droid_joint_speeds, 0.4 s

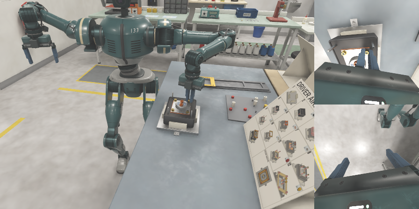R joints 40 115 -20 132 -60 94 -161, 249 -379 235, 0 0 -100, -18 98 0, 110. L joints 105 83 -108 126 -91 86 -165, 342 343 88, 1 0 -100, 47 88 1, 10. Torso joints 382. Base. Camera 1163 213 604, -83 -3 -56, -4 100 1

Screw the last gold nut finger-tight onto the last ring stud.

[0.01, 0.00, 0.00, 0.00, 0.00, 0.00, 0.00, 0.00, 0.00, 0.00, 0.00, 0.00, 0.00, 0.00, 0.00, 0.77, 0.000, 0.000, 0.000, 0.000]
